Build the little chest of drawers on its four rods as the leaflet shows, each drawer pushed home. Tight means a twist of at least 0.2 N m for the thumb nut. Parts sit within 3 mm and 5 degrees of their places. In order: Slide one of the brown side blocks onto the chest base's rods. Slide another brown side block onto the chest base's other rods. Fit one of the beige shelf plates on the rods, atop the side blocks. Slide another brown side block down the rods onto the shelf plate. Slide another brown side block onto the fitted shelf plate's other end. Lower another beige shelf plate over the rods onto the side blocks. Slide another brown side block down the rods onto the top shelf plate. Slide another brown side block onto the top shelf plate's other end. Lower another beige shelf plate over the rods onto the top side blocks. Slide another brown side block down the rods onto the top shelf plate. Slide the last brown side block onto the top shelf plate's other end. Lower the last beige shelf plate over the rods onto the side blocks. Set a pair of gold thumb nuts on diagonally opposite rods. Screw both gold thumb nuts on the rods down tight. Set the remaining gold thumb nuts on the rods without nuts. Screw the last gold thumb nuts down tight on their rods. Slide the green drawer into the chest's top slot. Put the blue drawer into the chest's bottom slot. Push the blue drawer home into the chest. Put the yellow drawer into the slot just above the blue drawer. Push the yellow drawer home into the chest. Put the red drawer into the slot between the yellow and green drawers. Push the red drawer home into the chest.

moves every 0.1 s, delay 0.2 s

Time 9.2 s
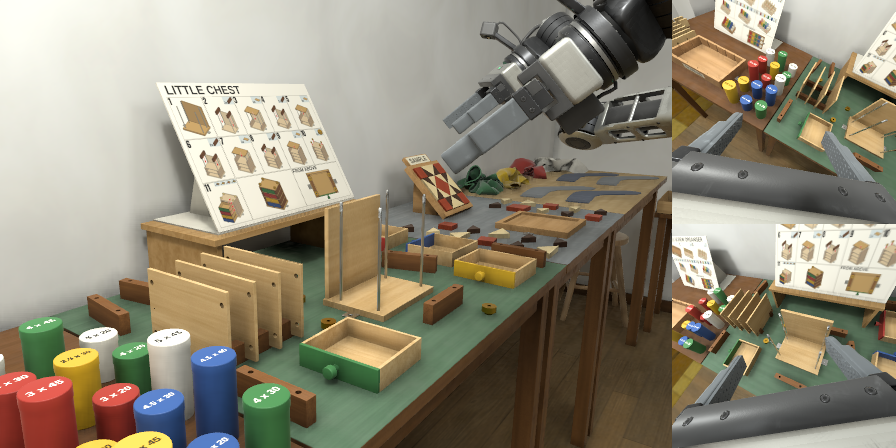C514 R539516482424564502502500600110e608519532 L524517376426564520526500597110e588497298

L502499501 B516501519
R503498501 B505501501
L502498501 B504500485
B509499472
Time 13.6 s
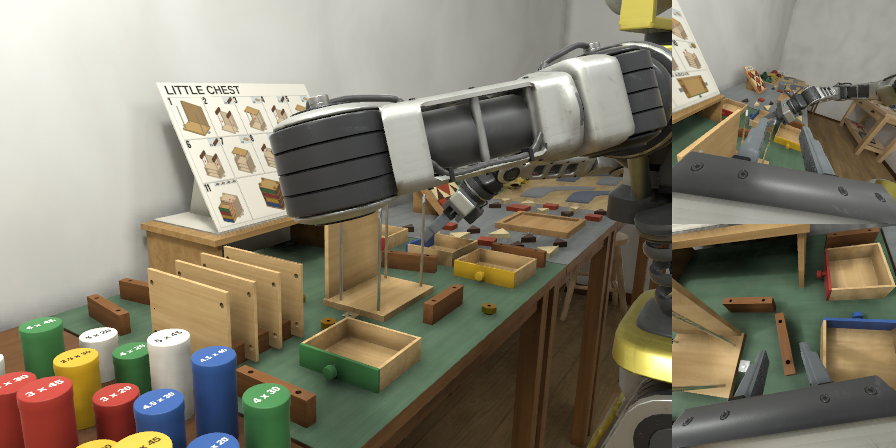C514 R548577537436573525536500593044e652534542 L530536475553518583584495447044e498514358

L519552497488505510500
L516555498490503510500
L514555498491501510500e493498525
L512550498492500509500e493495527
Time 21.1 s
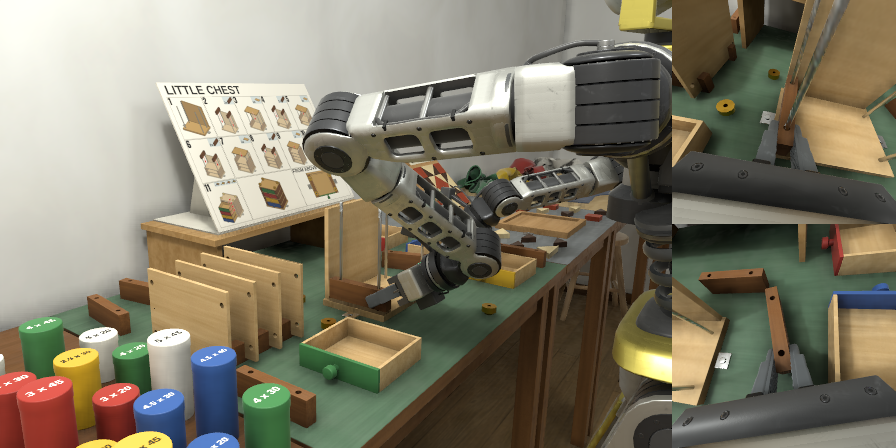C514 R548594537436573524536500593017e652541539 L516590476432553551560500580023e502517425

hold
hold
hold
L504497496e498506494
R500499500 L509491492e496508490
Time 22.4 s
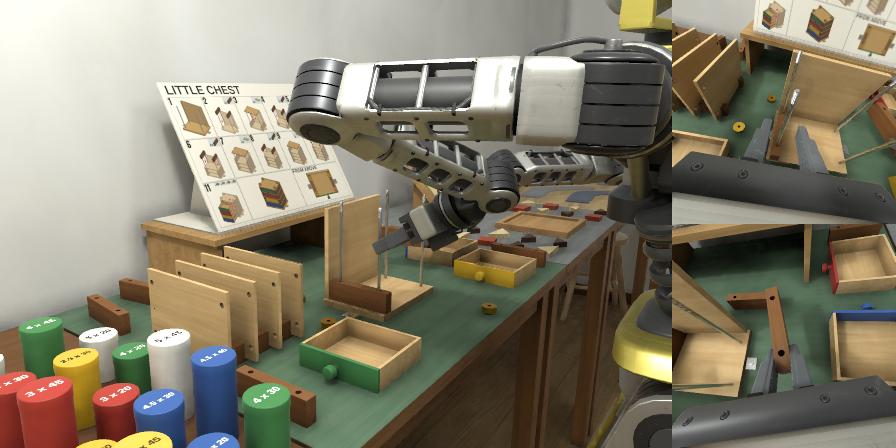C514 R546574530438573528541500591017e647539541 L518558474432554550559501580034e497499417

R491449477500506500500 L483452504
R490451477500506500500e445500499 L476464498499499499500
R490457474500507499500e440498496 L464484489498499499500e491496454
R490465471500507500500e440485497 L454502481498499499500e488510445
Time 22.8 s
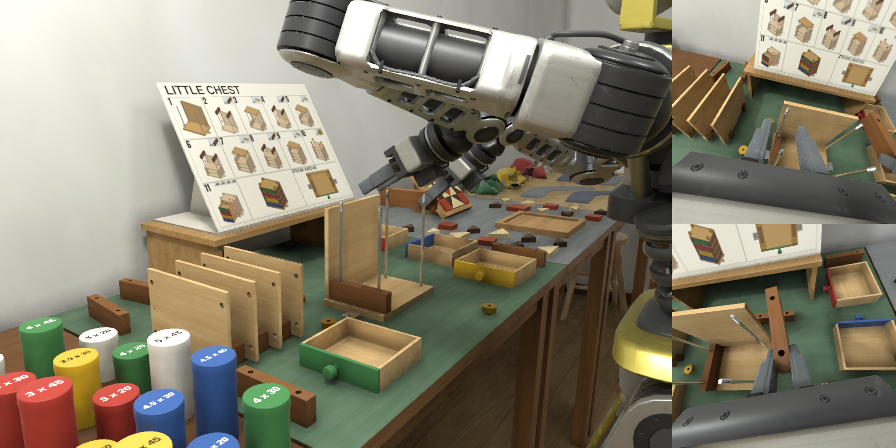C514 R543551520441573534550500587017e628539542 L511537475432555548559502581034e496484404

R492481470500507500500e451481497 L451514473499499499500
R496495474500507500500e463486494 L453519468499500499500
R498503484e481492496 L458523464
R499506493500502500500e494495500 L464526462
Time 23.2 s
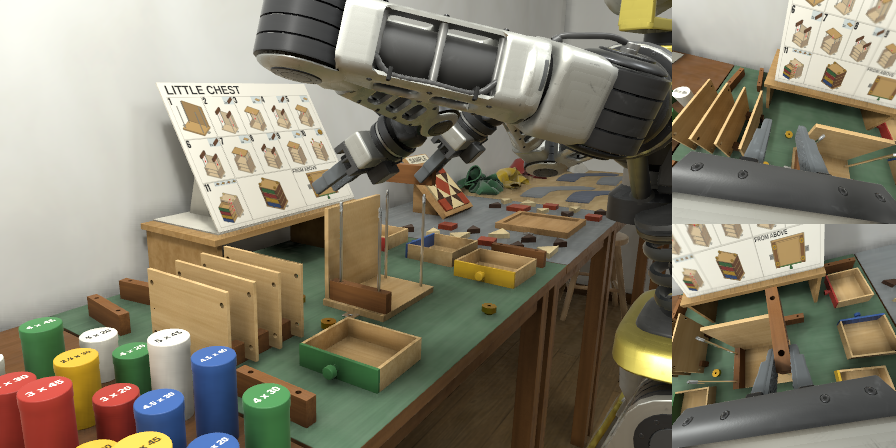C514 R540542507445573540559500581017e606533540 L490541464433558546558503581034e493490378

R500505498 L473530461501500500500
L483533462503500501500
L498536467503501502500e516528463
L510537473503501502500
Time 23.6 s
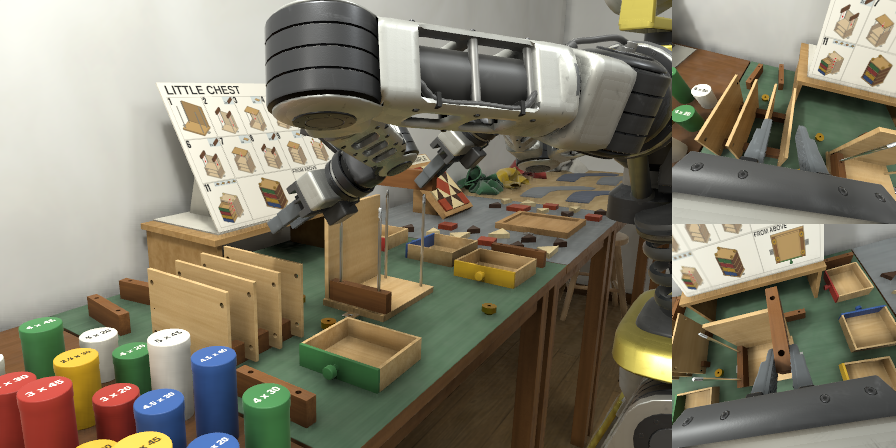C514 R540544506445573541560500580017e605532540 L478554447433557548559501581034e500500354

L513529482
Re501500500 L511519490502501501500e505513493
L506510496e504510496
Le501502498
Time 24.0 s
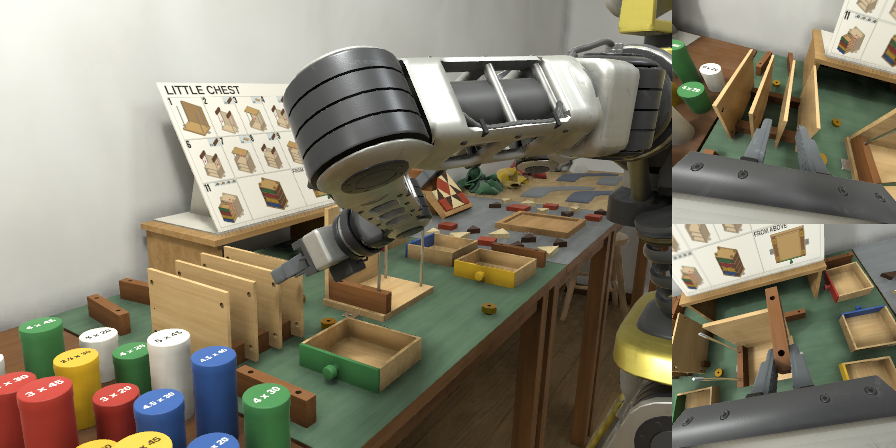C514 R540544506445573541560500580017e604532539 L483568438432553551560500580034e504508347

hold
hold
L496494502499500500492
L491487503499500499500
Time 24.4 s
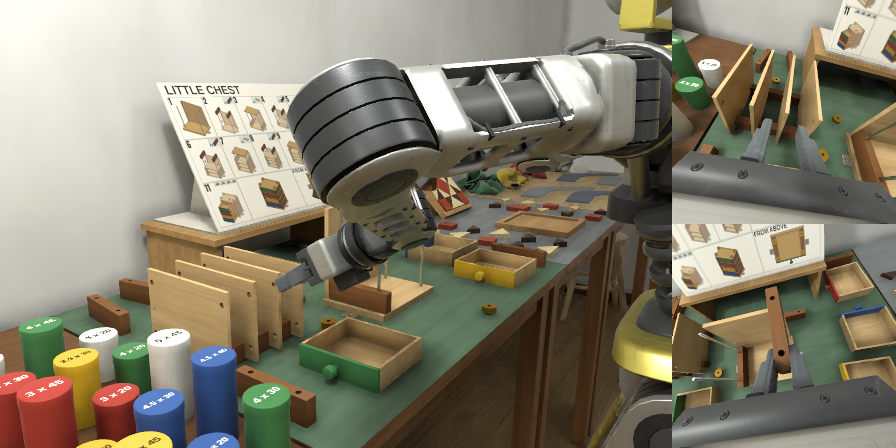C514 R540544506445573541560500580017e605532539 L483567438432553551560500580033e504509346

L484478504498500498500
L480472505497499496500
L483474502496500494500
L488480498495500493500
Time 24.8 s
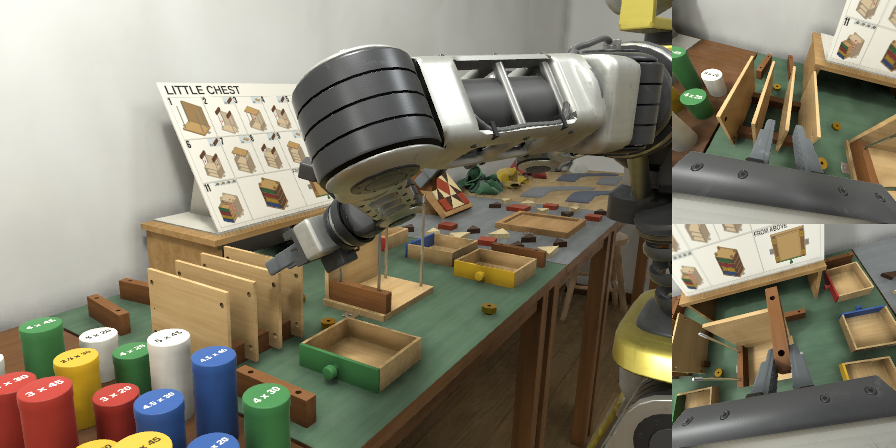C514 R540544506446573541560500580017e605532539 L477559440434557549560500580026e505505345

L489488496494500493500
L486495498493500492500
L479501504493500491500
L471505509493500491500
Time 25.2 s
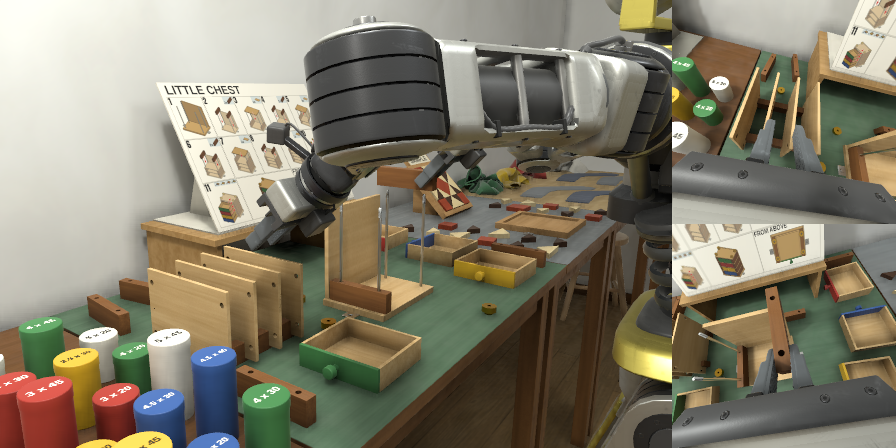C514 R540544506445573541560500580017e605532539 L471553439441568544560500580026e506502344

L467506512493500491500
L467504514494500492500
L474502512496500494500
L483502508498500496500
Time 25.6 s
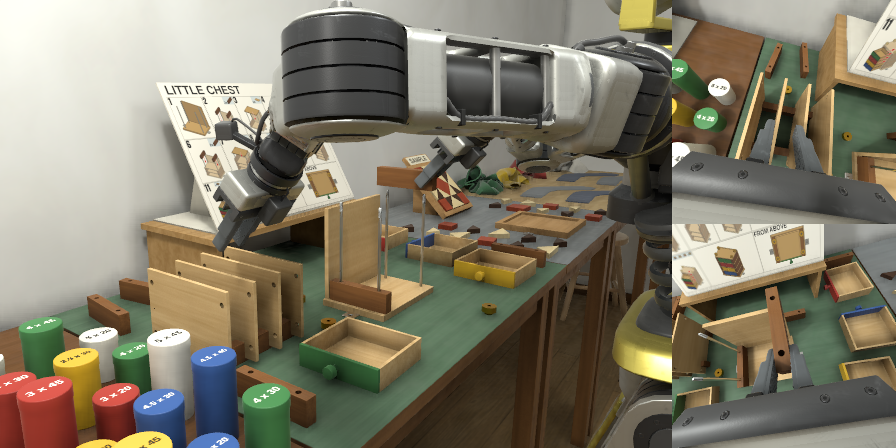C514 R540544506446573541560500580017e605532539 L456555444452580536560500580026e500498354

L492501504
hold
hold
hold
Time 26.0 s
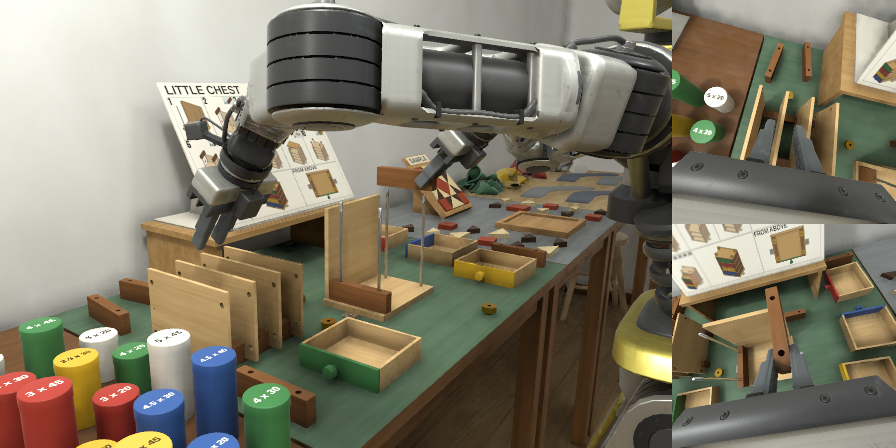C514 R540544506445573541560500580017e605532539 L453555446455582535560499580026e498498358

hold
hold
L500501499
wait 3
R500501499e501496503 L500506500499500500500e500498502
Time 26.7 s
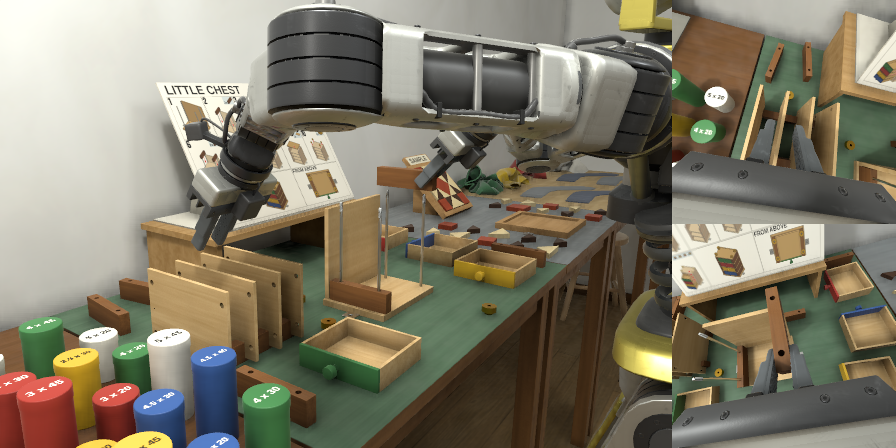C514 R540544506446573541560500580017e605532539 L453556445454582535560499580026e498498358

R500503499500499500500e502494503 L500515500e498500504
R500504500e503494503 L500525501
R500505500e503494503 L500533500
R500509500e504493504 L500533500
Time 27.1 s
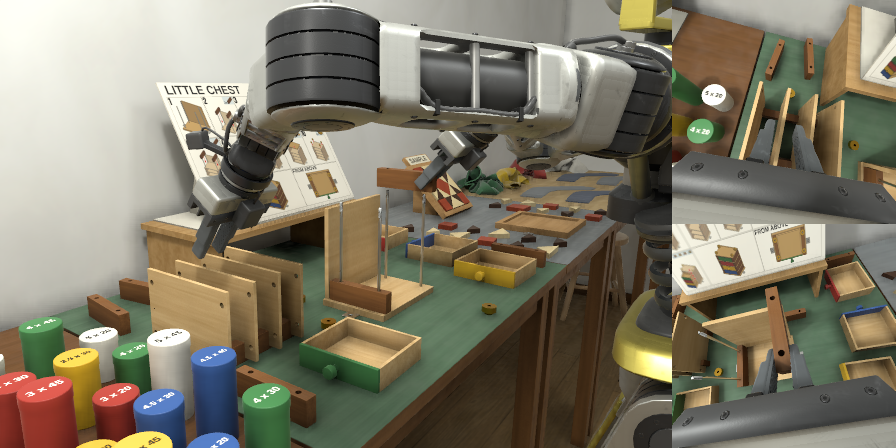C514 R540545505445573541560500580017e605530541 L453564446454582534560500580026e497498360

R500515500e505495504 L501528500
R500525500e508504502 L500518500
R500533500 L500510500500500500474
R501538500
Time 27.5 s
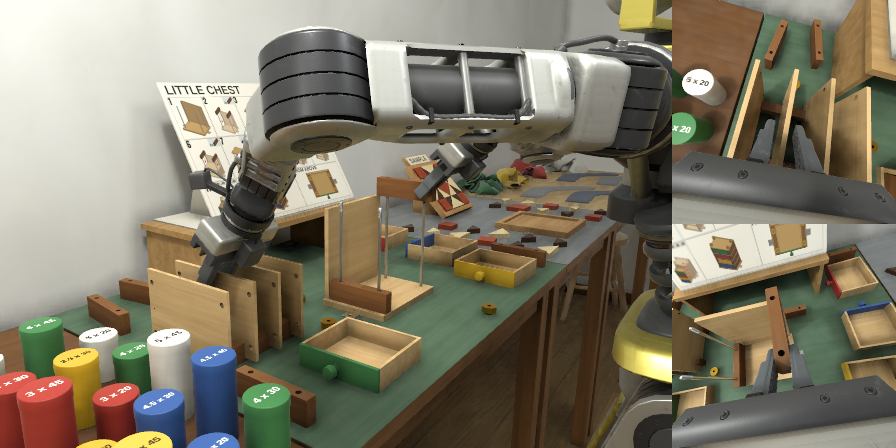C514 R540552505445573541560500580017e608529542 L453574446454582534560500580026e496502362

R501540500
R500541499
R500540500
R500539500
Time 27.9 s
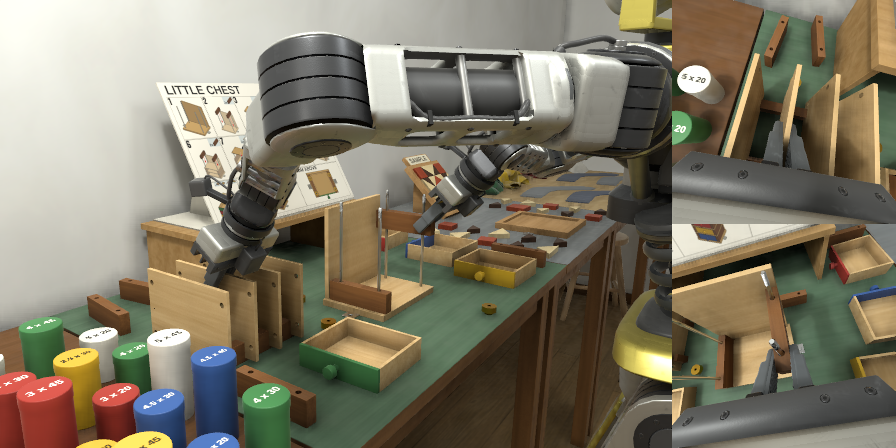C514 R540569505445573541560500580017e613536541 L453575446454582534560500580005e496503362

R500539500
R500534500
R501526500
R501516499
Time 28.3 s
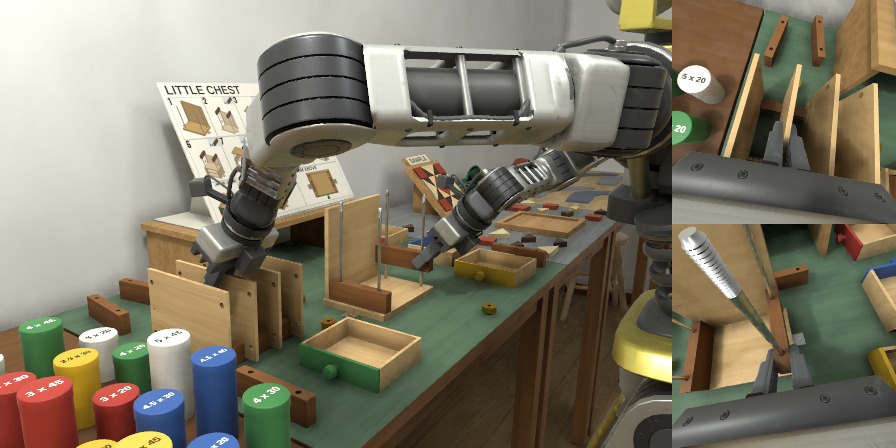C514 R540586506445573541560500580017e616542538 L453575446454582534560500580005e496503362

R500508499500500500517
R500503500
R500501500
hold
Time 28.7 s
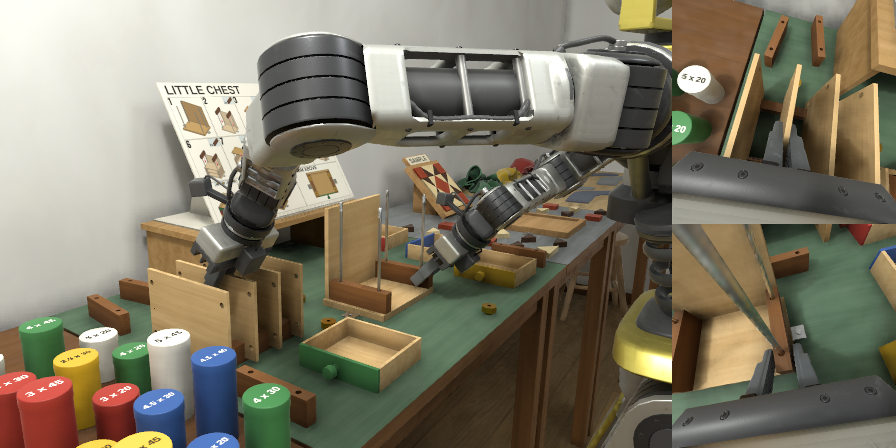C514 R540591505445573541560500580034e617544537 L453575446454582534560500580005e496503362

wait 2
R503495498 L500495500
R508490494 L500488500
R516486488499498498500 L500475500
R522485482498495497500 L500462500
